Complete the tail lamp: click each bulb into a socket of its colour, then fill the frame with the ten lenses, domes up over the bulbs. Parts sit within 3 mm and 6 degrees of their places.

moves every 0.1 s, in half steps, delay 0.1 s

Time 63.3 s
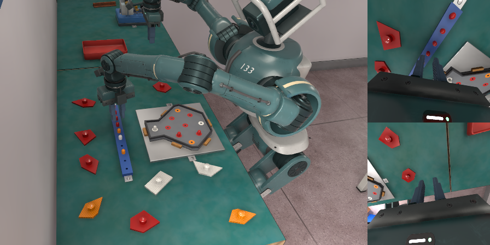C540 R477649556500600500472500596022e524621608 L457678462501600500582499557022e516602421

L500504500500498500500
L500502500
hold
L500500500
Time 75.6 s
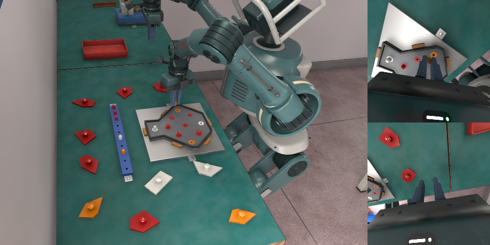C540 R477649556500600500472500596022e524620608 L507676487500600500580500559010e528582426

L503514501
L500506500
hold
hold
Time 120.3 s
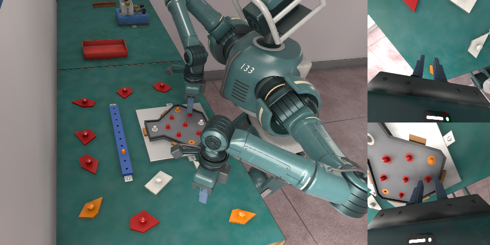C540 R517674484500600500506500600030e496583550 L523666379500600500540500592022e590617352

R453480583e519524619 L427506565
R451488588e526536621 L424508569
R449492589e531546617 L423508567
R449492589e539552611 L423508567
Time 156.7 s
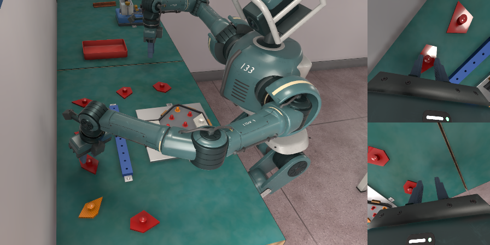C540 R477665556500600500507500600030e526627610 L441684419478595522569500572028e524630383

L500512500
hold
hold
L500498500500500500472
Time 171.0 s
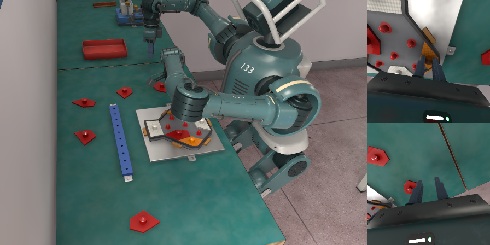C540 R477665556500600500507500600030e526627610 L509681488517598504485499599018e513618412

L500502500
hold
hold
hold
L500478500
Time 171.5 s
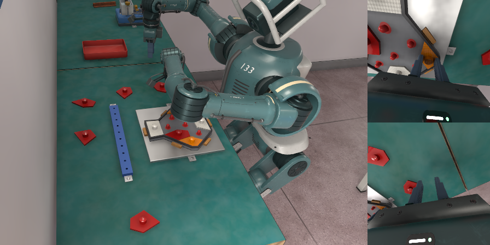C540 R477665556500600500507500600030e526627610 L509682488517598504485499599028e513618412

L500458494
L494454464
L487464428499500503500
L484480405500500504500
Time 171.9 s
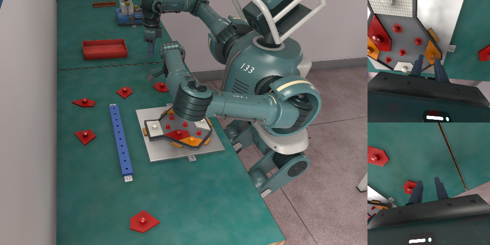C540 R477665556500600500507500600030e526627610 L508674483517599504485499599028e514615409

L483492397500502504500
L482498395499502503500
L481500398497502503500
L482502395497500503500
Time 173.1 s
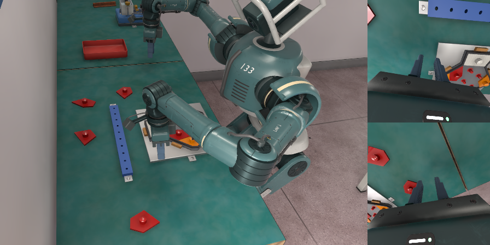C540 R477665556500600500507500600030e526627610 L495672413507600502488499599028e548619363

L481500398
L482500395498500505500
L483500397e536502484
L481502398500500504500e530500488
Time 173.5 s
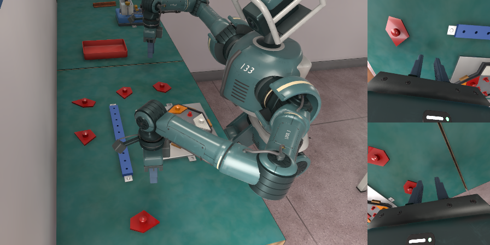C540 R477665556500600500507500600030e526627610 L491673391504600501488499599028e557621358

L479508398500502504500
L485522413498502505500
L490536435
L492536464
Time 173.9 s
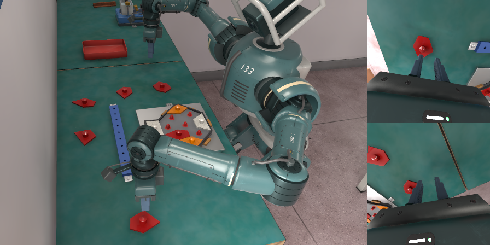C540 R477665556500600500507500600030e526628610 L488677372501600500489500599028e561623356

L497530486
L499514498499500503500
L500504500
hold
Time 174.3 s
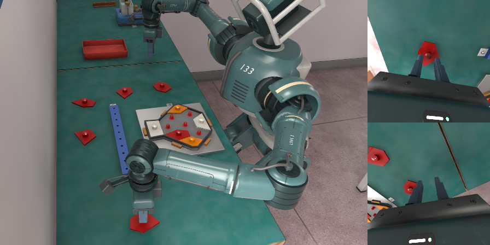C540 R477665556500600500507500600030e526628610 L487681370500600500489500599028e561625356

hold
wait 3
L500518500
L499534498
L499534498
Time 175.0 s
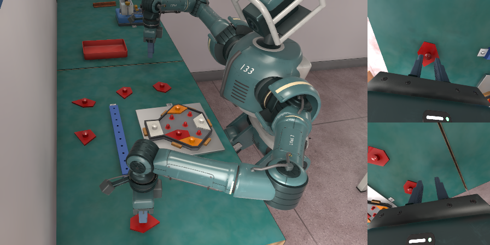C540 R477665556500600500507500600030e526628610 L487683370500600500489500599028e561626356

L499522498
hold
hold
L500500500500500500472
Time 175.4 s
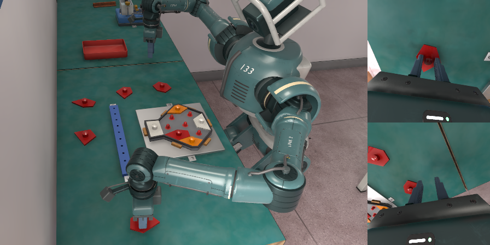C540 R477665556500600500507500600030e526628610 L487687370500600500489500599028e561627356

hold
hold
hold
hold
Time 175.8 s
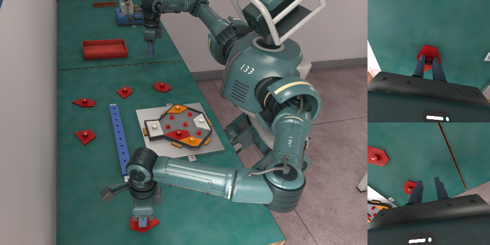C540 R477665556500600500507500600030e526628610 L487687370500600500489500599018e561627356

hold
L500478500
L501456504
L506438521500498500500
L512436542500496500500
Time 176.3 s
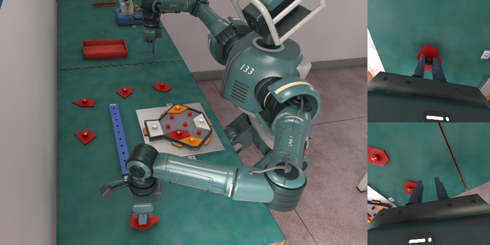C540 R477665556500600500507500600030e526628610 L487683370500600500489500599018e561626356

L520452567500496500500
L526474589500496500500e495480504
L529492600499496498500
L529498600502494499500
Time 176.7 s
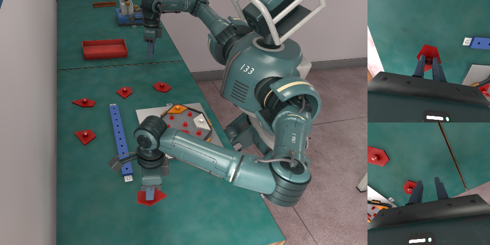C540 R477665556500600500507500600030e526627610 L492672387500600499486500599018e561620356

L529502600502494499500
L529500600
L529500602500496500500
L529500600500494500500
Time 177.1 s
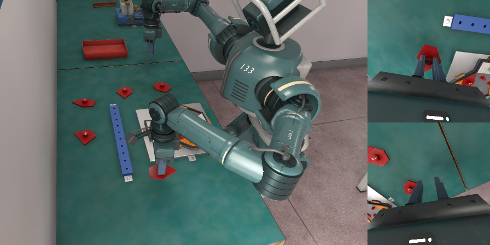C540 R477665556500600500507500600030e526627610 L499672408500600500482500598018e554619359

L528500599e452482530
L529500600502496499500e447478536
L529500600502494499500
L527500601500494500500
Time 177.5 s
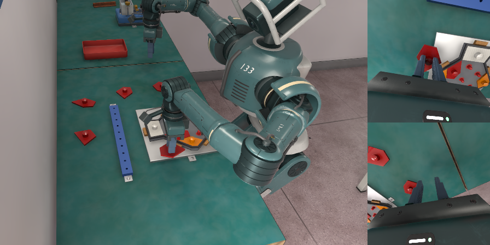C540 R477665556500600500507500600030e526627610 L505672430500600500479500598018e543615367

L529500600500496500500
L529500600502496499500
L529500600503494501500
L528500599501494502500
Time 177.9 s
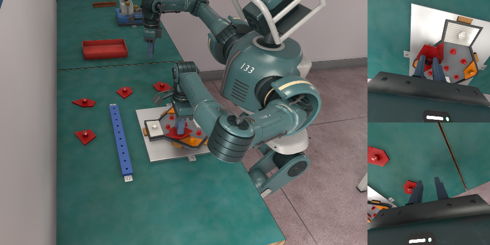C540 R477665556500600500507500600030e526627610 L511672449500600500476500597018e532612377

L529500600500496500500e448478587
L528502599502496499500
L524506589502496499500
L520510574500496500500
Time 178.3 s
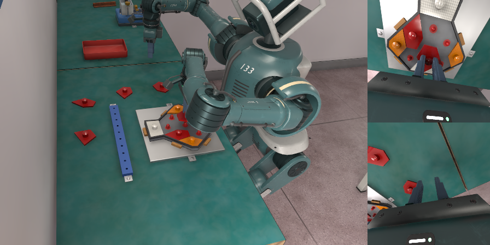C540 R477665556500600500507500600030e526627610 L517673471500600500472500596018e521608396

L513514549
L508516525
L503512507502498499500
L501504502
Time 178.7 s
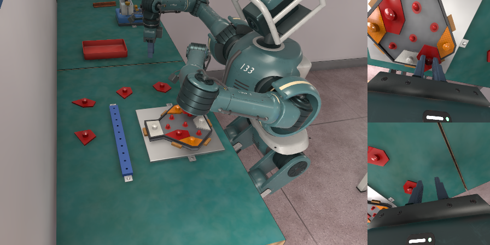C540 R477665556500600500507500600030e526627610 L521675482500600499470501596018e516608408

hold
hold
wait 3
L500510500
L497520499502502499500
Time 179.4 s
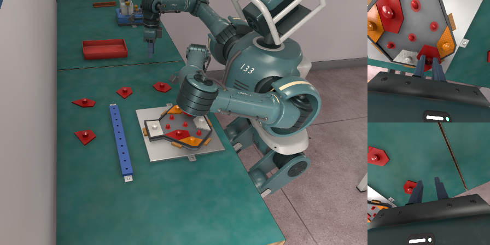C540 R477665556500600500507500600030e526627610 L521676482501600500470500595018e516609408

L499520498
L499516498
L500514500
L500510500
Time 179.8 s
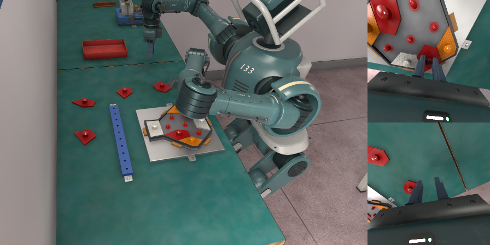C540 R477665556500600500507500600030e526627610 L520680482501600501471499596018e516611408

L500506500
hold
hold
hold
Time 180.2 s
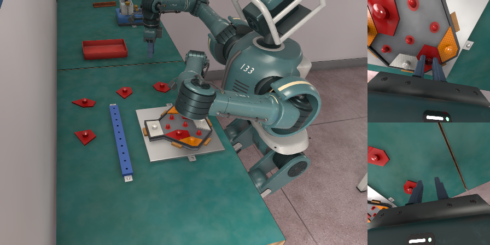C540 R477665556500600500507500600030e526627610 L520681482501600501471500596018e515612408

L501502502
hold
L501504502
L501504502500500500510
hold
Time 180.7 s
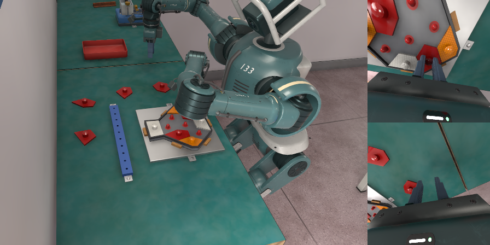C540 R477665556500600500507500600030e526627610 L521682482501600501471500596018e515612408

hold
hold
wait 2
R485502482 L502478499
R466504464 L502458493500500500540
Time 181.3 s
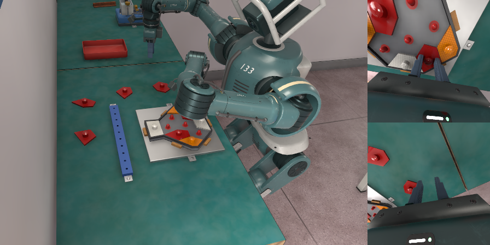C540 R477665556500600500507500600030e526627610 L521682482501600501471500596028e515612408

R448506445501500502500e445440464 L502452463500500500540
R437508432e435432450 L507460431500500500540
R429508423500500504500e428436438 L509472408500500500536
R425510418e427446428 L510484399
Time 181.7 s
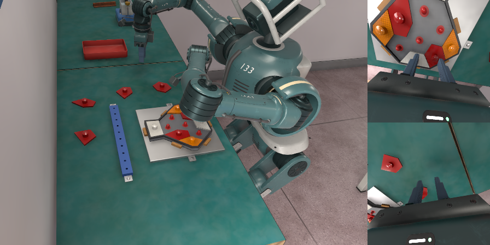C540 R465666543499600501507499600030e511613599 L522672472500600501471499596057e522608394

R422510417500500504500e427458419 L511490397
R422508417500500504500e431470413 L512494394
R422508417e437480411 L511494397
R422508417498500505500e440490408 L511492397
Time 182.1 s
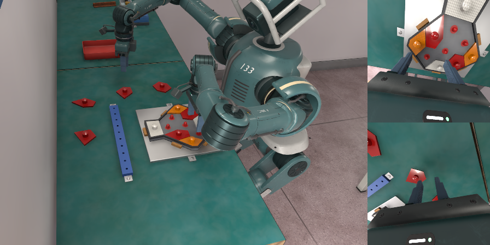C540 R448668526497600501507499600030e496605581 L524670450501600501471499596080e538611373

R422510417e446498405 L511492397
R423510419500500504500e450506401 L511494397
R423510419500500504500e457514396 L511494397
R424516420500500504500e463526394 L512492399
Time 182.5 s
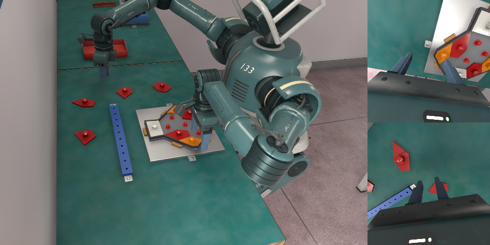C540 R432670508495600501507500600030e485606559 L526669428500600501471499596080e560616357

R434528431e471532404 L511492397
R452540448500500504500 L510492395
R471540470 L511494397
R487530490 L509492398
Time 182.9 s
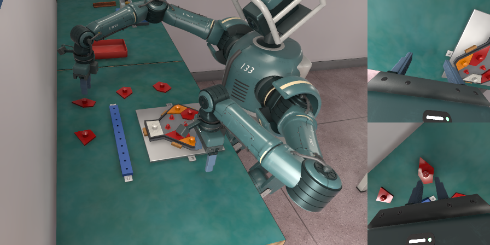C540 R420676496493600501507500600030e480612545 L528667408500600501471499596080e578621352

R496516500 L511492397
L512494399
L511494408
L508494422
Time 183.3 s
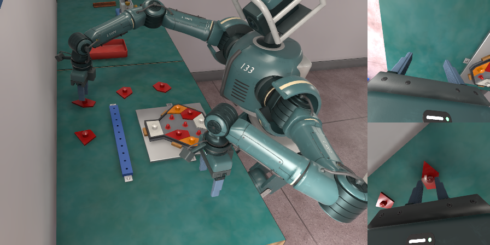C540 R419680495492600501507500600030e480614543 L530666383500600501470499596080e598628352

L504496440
L503498458
L500498478
hold
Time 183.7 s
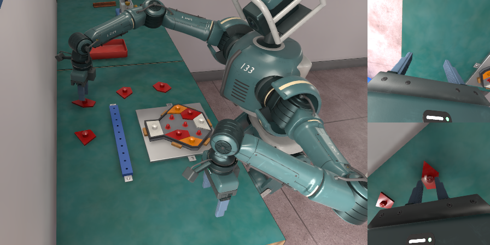C540 R419680495492600501507500600030e480614543 L531665372500600501471499596080e601629352

hold
hold
L500500500
R500502500
R501516502
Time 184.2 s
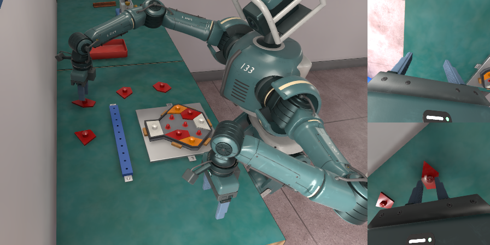C540 R419680495492600501507500600030e480614543 L531665371500600500471500596080e601629352

R501532504
R501532504
R501522502
R500510500
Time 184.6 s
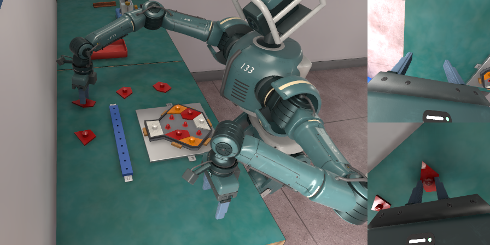C540 R419685495492600501507500600030e479617543 L531665371500600500471500596080e601629352

R500504500
hold
R500500500500500500470
hold
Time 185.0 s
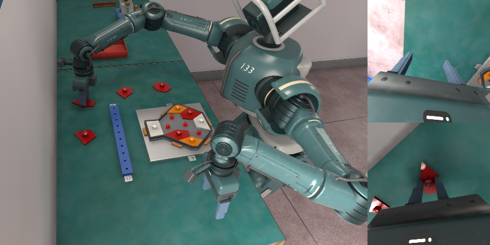C540 R419686495492600501507500600030e479617543 L531665371500600500471500596080e601629352

hold
hold
hold
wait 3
R500478500
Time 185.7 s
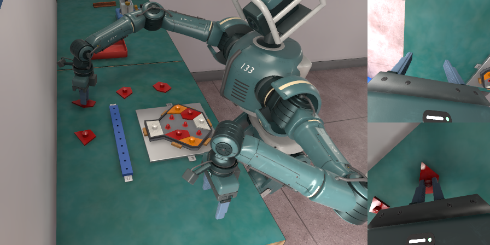C540 R419686495492600501507500600018e479617543 L531665371500600500471500596080e601629352

R502454499500498500500
R522436496500494500500
R548436490500490500500
R575452483500488500500
